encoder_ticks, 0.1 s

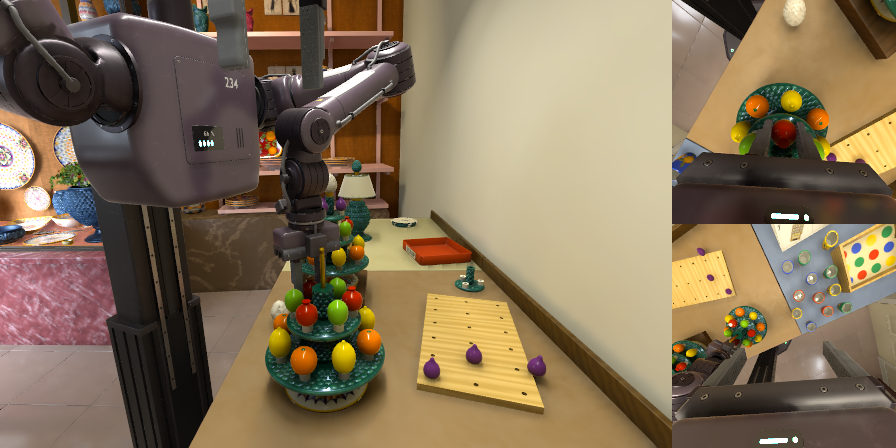R joints -13 146 44 113 -79 57 148, 393 -206 1352, 0 0 -100, 0 -100 0, 110. L joints 103 12 -115 127 -65 -3 -14, 283 25 1020, 0 0 -100, 58 82 0, 32. Torso joints 869. Base. Camera 562 -474 1290, -39 89 -25, 92 40 -2
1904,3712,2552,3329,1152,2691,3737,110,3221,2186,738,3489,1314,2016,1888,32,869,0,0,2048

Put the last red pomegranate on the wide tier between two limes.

1904,3712,2552,3329,1152,2691,3736,110,3219,2186,736,3488,1315,2014,1886,42,868,0,0,2048
